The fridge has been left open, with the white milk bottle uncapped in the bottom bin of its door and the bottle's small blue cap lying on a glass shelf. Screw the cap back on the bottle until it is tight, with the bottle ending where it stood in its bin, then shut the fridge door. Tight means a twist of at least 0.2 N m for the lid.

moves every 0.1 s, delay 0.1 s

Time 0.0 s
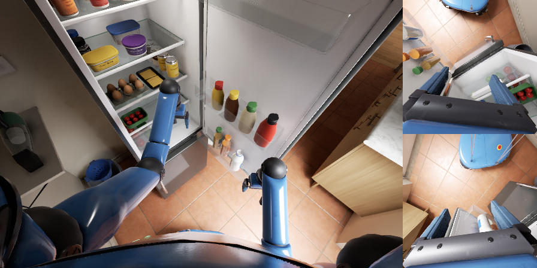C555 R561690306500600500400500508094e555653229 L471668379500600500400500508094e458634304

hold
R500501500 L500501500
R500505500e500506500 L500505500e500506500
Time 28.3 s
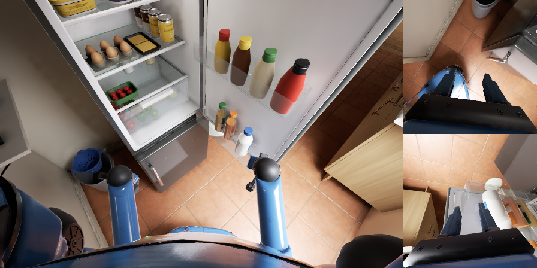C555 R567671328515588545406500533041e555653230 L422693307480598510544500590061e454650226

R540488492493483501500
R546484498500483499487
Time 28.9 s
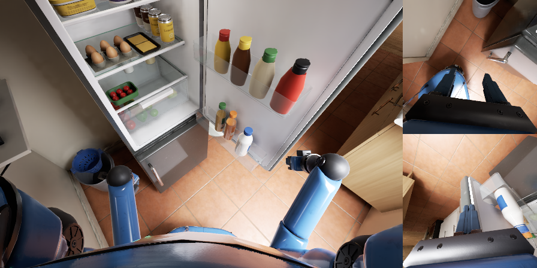C555 R597659329495585552400499493000e560653245 L422693307480598510544500590061e454650226

R536466518515483501500
R529461523518483504500
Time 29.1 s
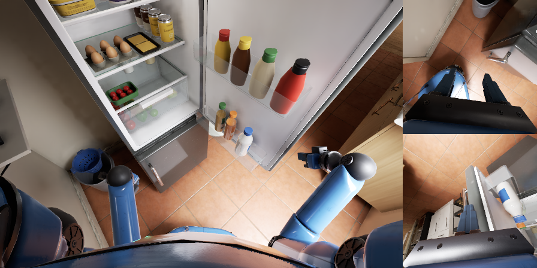C555 R605652333487578561402499480000e567652251 L422693307480598510544500590061e454650225

R522454527521483506500
R516450530523483508500
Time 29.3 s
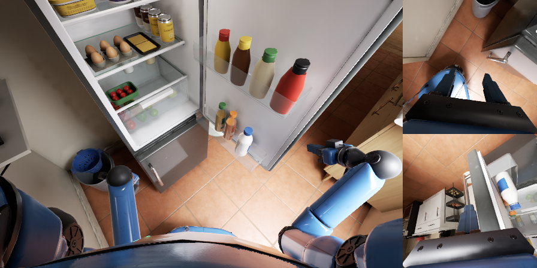C555 R611642339475567570406499466000e576650257 L422693307480598510544500590061e454650226

R514448531523483510500
R512448530522484511500
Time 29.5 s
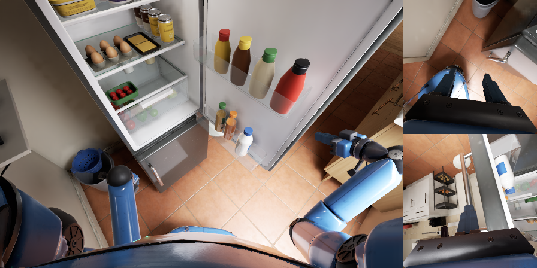C555 R614630346460552576411499454000e585646262 L422693307480598510544500590061e454650226

R507450529521483513500
R501454527519482514500
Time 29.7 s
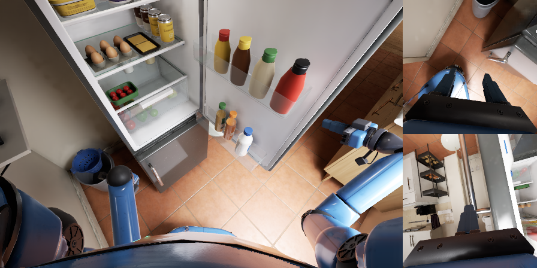C555 R616619352446535577418500442000e593641267 L422693307480598510544500590061e454650226

R488462523517481514500
R476470520515481514500
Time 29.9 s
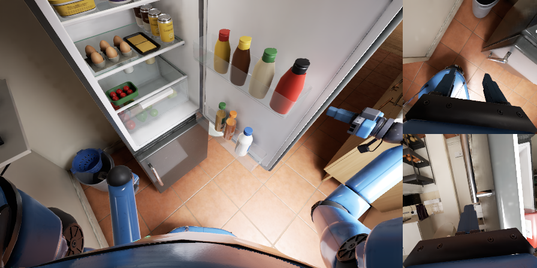C555 R614610357432518571428500431000e598636273 L422693307480598510544500590061e454650226

R469480516511483512500
R467488511508485509500
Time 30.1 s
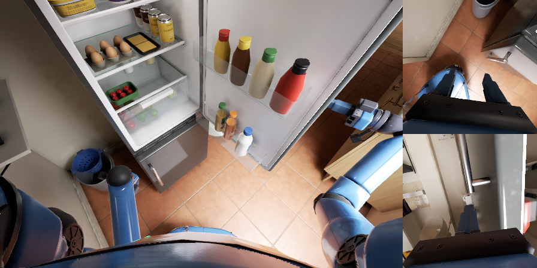C555 R607606361422505562438500422000e598634277 L422693307480598510544500590061e454650226

R474493506505489507500
R484496503503493504500
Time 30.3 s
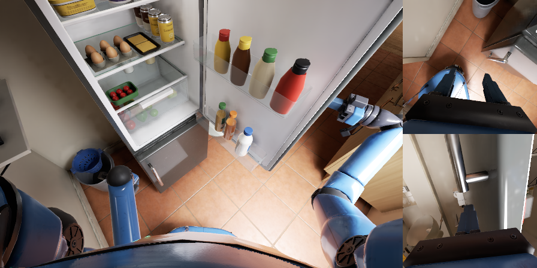C555 R601604363416498555445500416000e597634279 L422693307480598510544500590061e454650225

R493499501501497502500
R498500500
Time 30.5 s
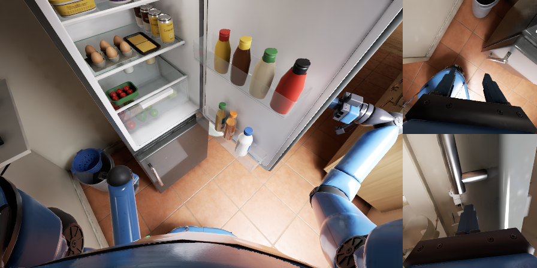C555 R599604363415496552448500415000e596633280 L422693307480598510544500590061e454650226

R500500500
hold
hold
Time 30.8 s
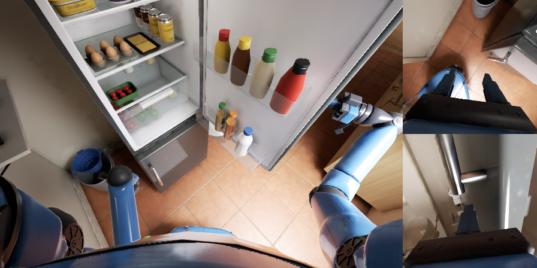C555 R599604363415496552448500415000e596634280 L422693307480598510544500590061e454650226

hold
R499500499
R497500498
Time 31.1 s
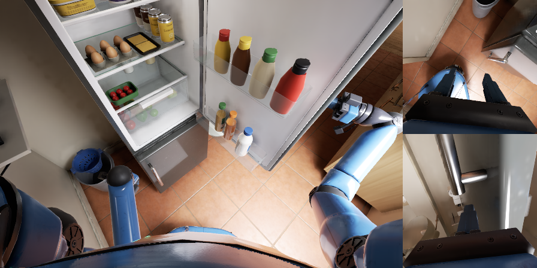C555 R599604363415496552448500415000e596634280 L422693307480598510544500590061e454650226

R495500495
R492499492
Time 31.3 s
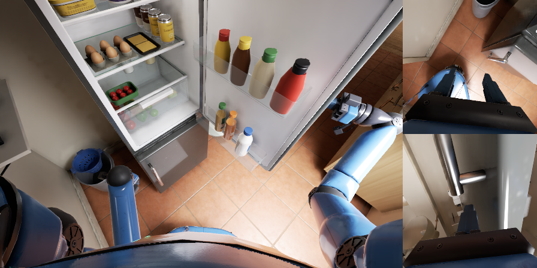C555 R598604362415497552448500415000e595635279 L422693307480598510544500590061e454650226

R488499488
R483500485500499500500
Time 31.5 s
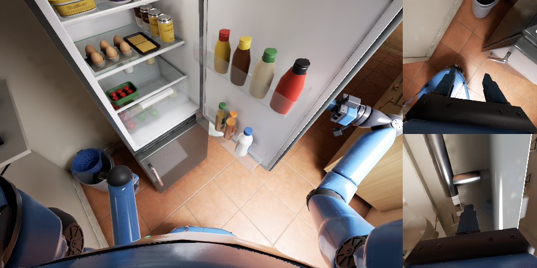C555 R595604360415497552447500415000e593637277 L422693307480598510544500590061e454650226

R476500480500498500500
R469500475500496500500
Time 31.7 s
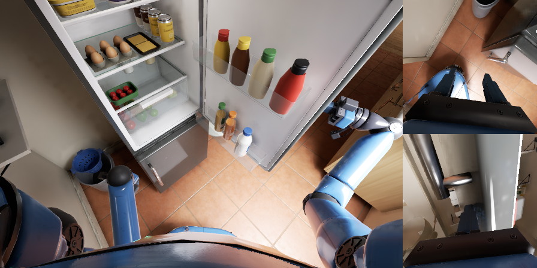C555 R590604356414497552448500414000e589640274 L422693307480598510544500590061e454650225

R462500472500495500500
R458499470501494500500
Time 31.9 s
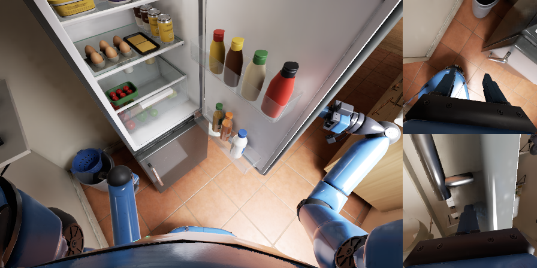C555 R583604350413497549451500413000e585643270 L422693307480598510544500590061e454650226

R454499471501494500500
R453500472500495500500
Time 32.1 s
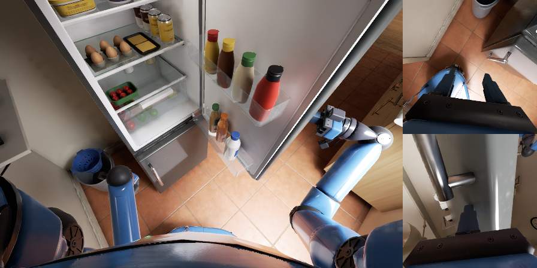C555 R573604343411496545455500411000e579647266 L422693307480598510544500590061e454650226

R452500474500494500500
R451500477500494500500
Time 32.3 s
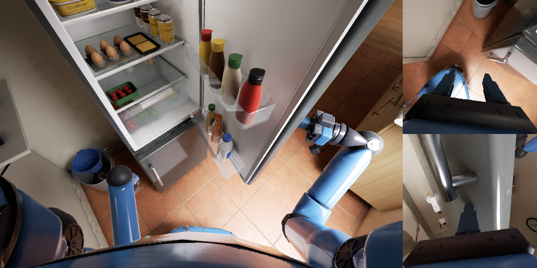C555 R562604337409497542458500409000e573649261 L422693307480598510544500590061e454650226

R449500479500494500500
R448500482500494500500
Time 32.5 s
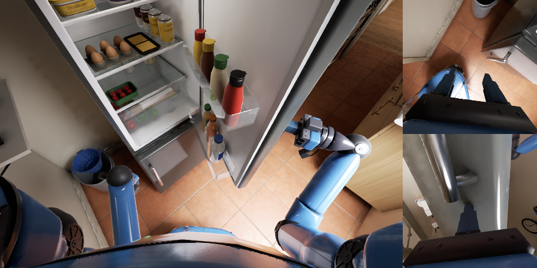C555 R550604333408497538462500407000e567651257 L422693307480598510544500590061e454650226

R448500485500494500500
R447499487500495500500
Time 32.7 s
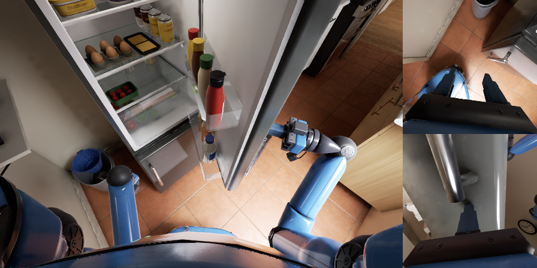C555 R539604329406497534466500406000e563652253 L422693307480598510544500590061e454650226

R447500490500496500500
R447500493500497500500
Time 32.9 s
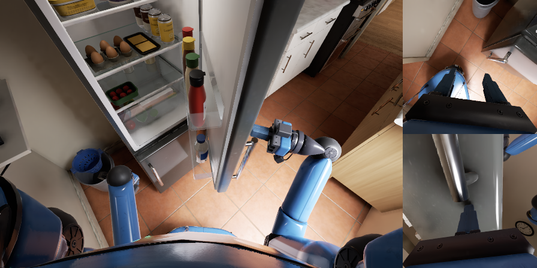C555 R527604327405497531469500405000e559653249 L422693307480598510544500590061e454650226

R447500496
R447500499
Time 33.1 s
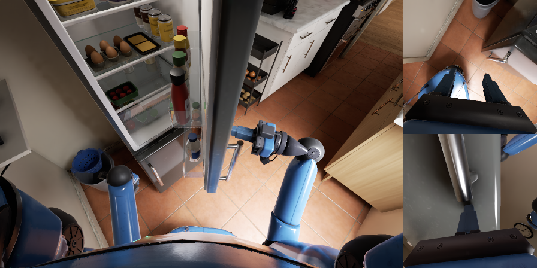C555 R515604326405497530470500405000e557653246 L422693307480598510544500590061e454650226

R447500502500502500500
R447500505500503500500
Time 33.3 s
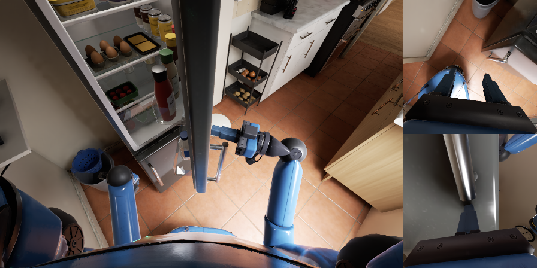C555 R503604326405497531469500405000e556653245 L422693307480598510544500590061e454650226

R447500507500503500500
R447500510500503500500
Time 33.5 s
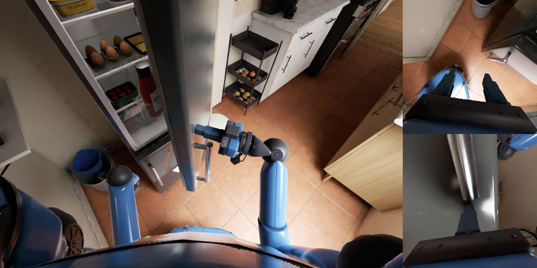C555 R491604327406497533467500405000e555653245 L422693307480598510544500590061e454650226

R448500514500504500500
R448500516500504500500
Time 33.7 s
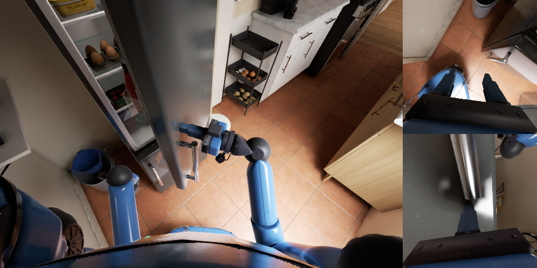C555 R479604330406497535465500406000e553653248 L422693307480598510544500590061e454650226

R449500519500505500500
R450500521500505500500
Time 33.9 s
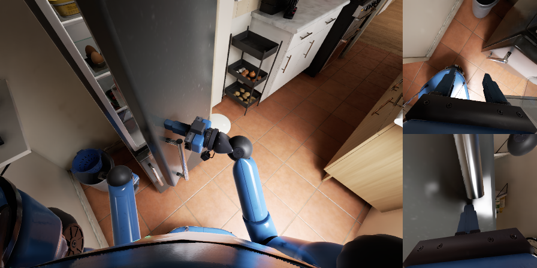C555 R468604334408497538462500408000e549652253 L422693307480598510544500590061e454650226

R451500524500505500500
R452500526500506500500
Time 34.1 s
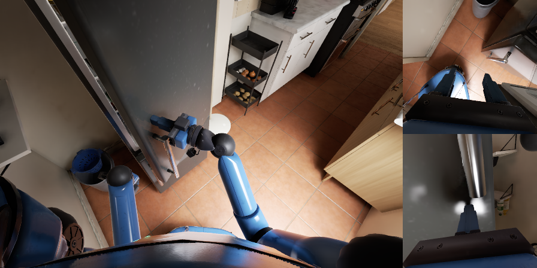C555 R457604339409496541459500409000e544651258 L422693307480598510544500590061e454650226

R455500527500507500500
R459501527500506500500
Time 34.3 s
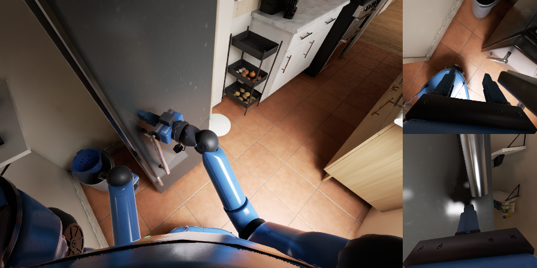C555 R447604344411496546454500411000e539649263 L422693307480598510544500590061e454650226

R464500526500505500500
R469500524500505499500
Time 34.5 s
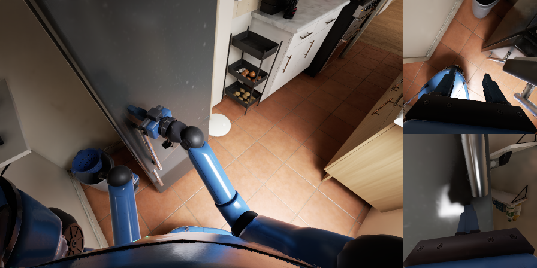C555 R439604350413496549451500413000e533646268 L422693307480598510544500590061e454650226

R476500521500504499500
R481500519500504500500
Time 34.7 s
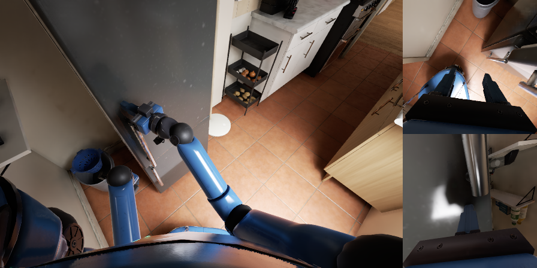C555 R433604354414496551449500414000e529644271 L422693307480598510544500590061e454650226

R484500516500503500500
R487500513500502500500
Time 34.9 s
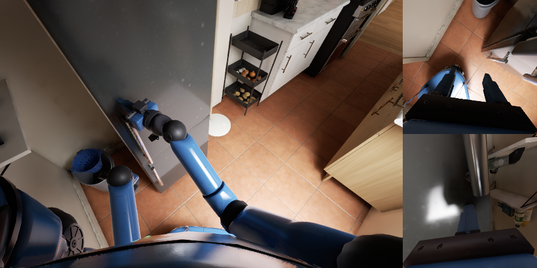C555 R429604358416496553447500415000e526642273 L422693307480598510544500590061e454650226

R490499511500502500500
R493499508
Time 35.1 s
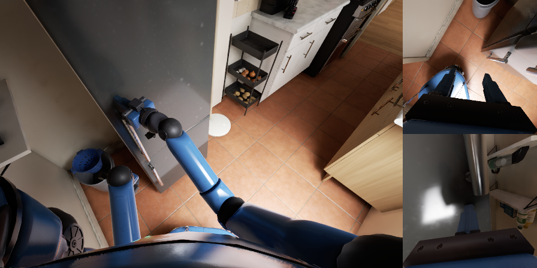C555 R427604360416496555445500416000e524641275 L422693307480598510544500590061e454650226

R496500505500501500500
R497500503
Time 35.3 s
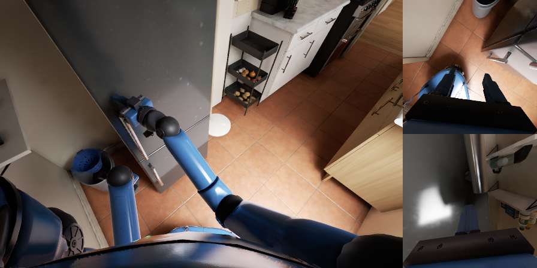C555 R426604361417496555445500417000e523640275 L422693307480598510544500590061e454650226

hold
hold
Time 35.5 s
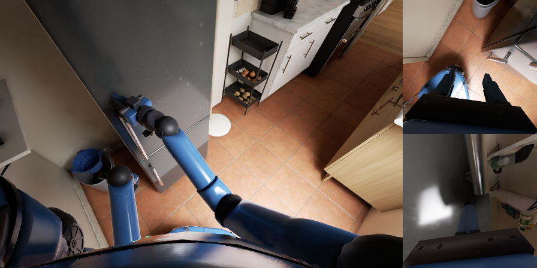C555 R425604362417496555445500417000e523640276 L422693307480598510544500590061e454650226

hold
hold
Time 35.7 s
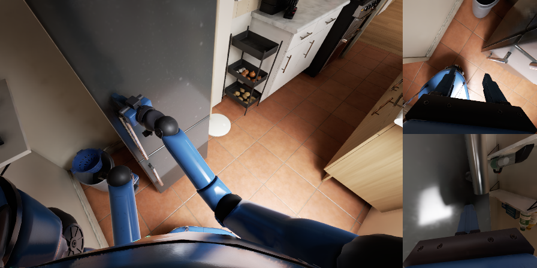C555 R425604362417496555445500417000e523640276 L422693307480598510544500590061e454650226

hold
hold
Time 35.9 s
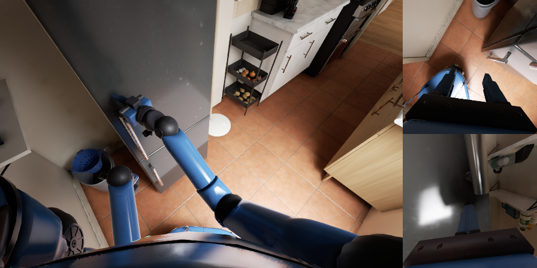C555 R425604362417496555445500417000e523640276 L422693307480598510544500590061e454650226

hold
R506500496
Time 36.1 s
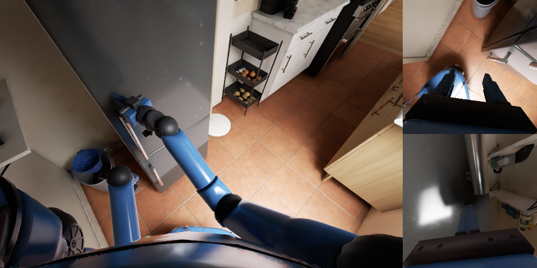C555 R425604362417496555445500417000e523640276 L422693307480598510544500590061e454650226

R512500492
R520499487
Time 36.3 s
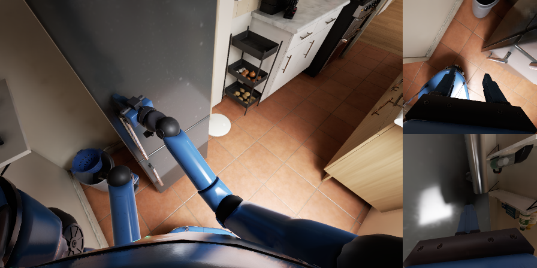C555 R428604360417496555445500417000e525641274 L422693307480598510544500590061e454650225

R526499482500500500539
R531500480
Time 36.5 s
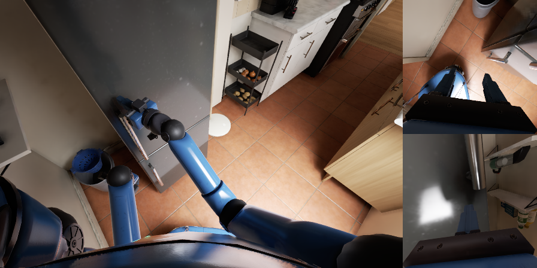C555 R434604356417496555445500417000e529644271 L422693307480598510544500590061e454650226

R532500479500500500540
R530500480500500500540
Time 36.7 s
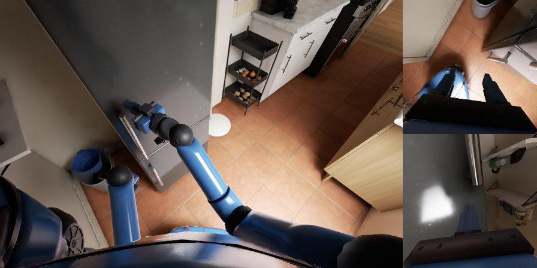C555 R441604351417496555445500417014e534647266 L422693307480598510544500590061e454650226

R527500482500500500540
R520500487500500500540
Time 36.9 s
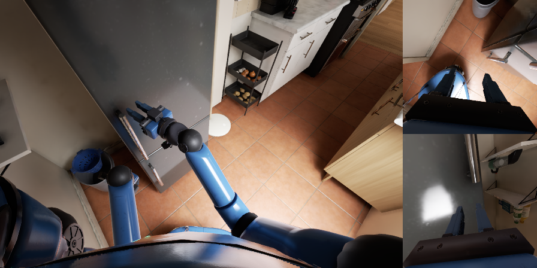C555 R447604347417496555444500417043e538649262 L422693307480598510544500590061e454650226

R512499492500500500527
R505499496
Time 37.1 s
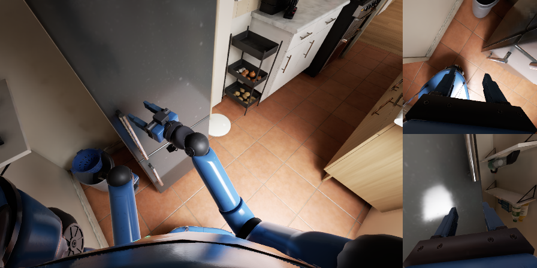C555 R450604345417497555444500417070e540650260 L422693307480598510544500590061e454650226

R501500499
hold
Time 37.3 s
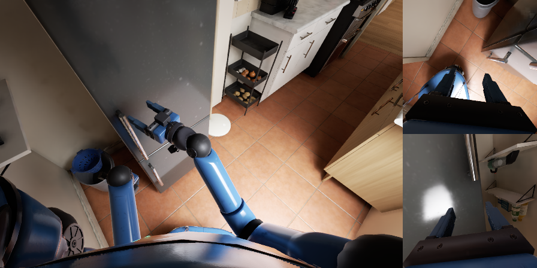C555 R450604345417497556444500417070e540650260 L422693307480598510544500590061e454650226

hold
hold
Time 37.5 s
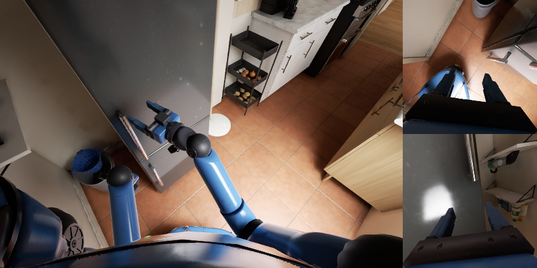C555 R450604345417497555444500417070e540650260 L422693307480598510544500590061e454650226

hold
hold
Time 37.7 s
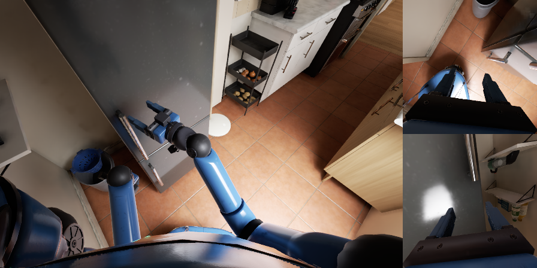C555 R450604345417496555444500417070e540650260 L422693307480598510544500590061e454650226

hold
hold
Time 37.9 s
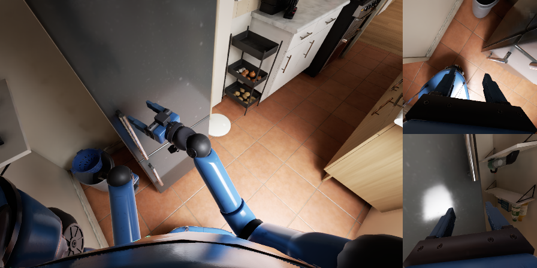C555 R450604345417496555444500417070e540650260 L422693307480598510544500590061e454650226

hold
hold
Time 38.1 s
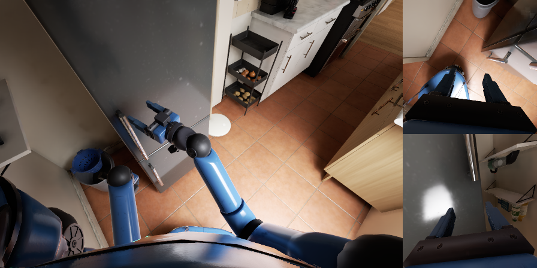C555 R450604345417496555444500417070e540650260 L422693307480598510544500590061e454650226

done
